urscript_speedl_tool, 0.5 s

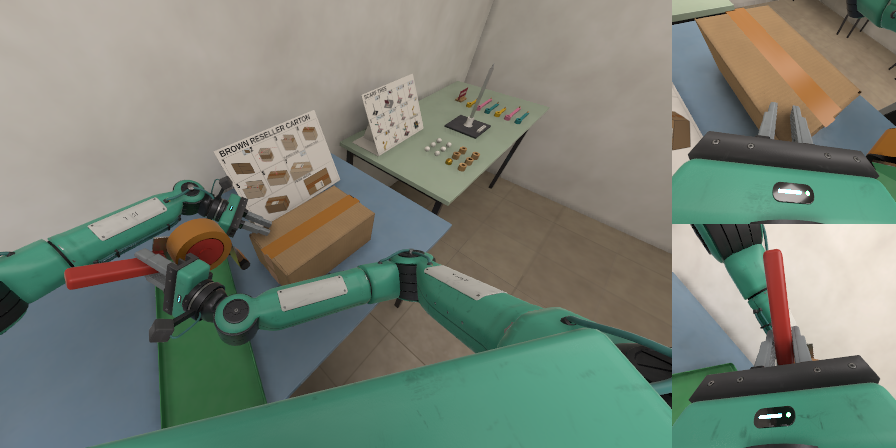R -353 390 247, -88 -21 43, 37 -87 34, 23. L -201 544 462, 83 55 -1, -1 0 -100, 20. Base. Head -11 49. Camera 698, 0 75 66, 100 0 0

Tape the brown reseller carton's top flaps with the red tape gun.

speedl(in_tool([0.026, 0.043, -0.017, 0.14, 0.24, 0.29]), a=5) # right
rq_move(254) # right
speedl(in_tool([0.027, 0.008, -0.033, 0.01, -0.02, -0.03]), a=5) # left
rq_move(208) # left
set_base([0.000, 0.000, 0.000])
set_head([0.00, 0.00])
